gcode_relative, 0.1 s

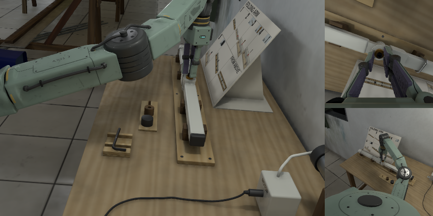R 710 411 100, 0 0 -100, -41 91 0, 22. Base. Camera 664 -642 513, -3 88 -47, 99 8 9

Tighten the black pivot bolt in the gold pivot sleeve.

G91 G1 X0.0 Y0.0 Z0.0 A0.0 B0.0 C0.0 S0.0
